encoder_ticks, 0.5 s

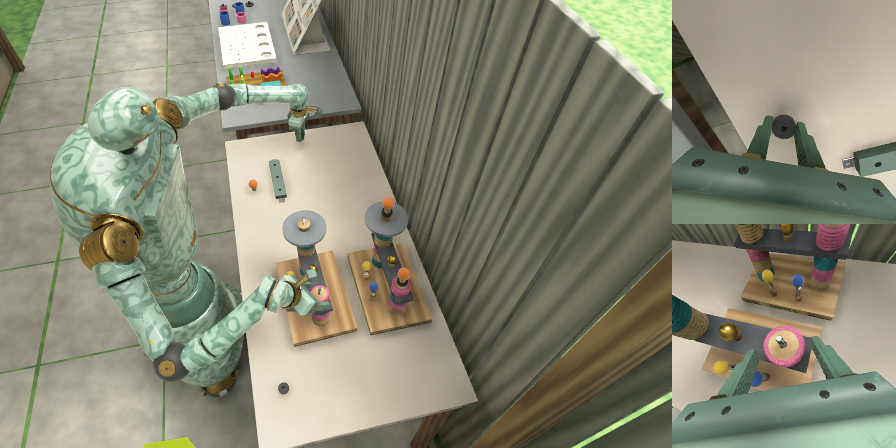R joints 41 43 -26 108 87 -89 19, 560 -226 184, 48 42 -77, 67 -74 1, 74. L joints 47 63 -40 54 100 -94 -6, 453 617 39, 0 0 -100, -31 -95 0, 31. Torso joints 304. Base. Camera 625 -856 1309, -1 62 -79, 100 2 0
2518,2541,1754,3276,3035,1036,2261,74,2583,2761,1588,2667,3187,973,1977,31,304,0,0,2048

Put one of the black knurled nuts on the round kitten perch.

2512,2677,1733,3275,3158,942,2311,52,2597,2835,1563,2983,3272,851,2289,18,304,0,0,2048
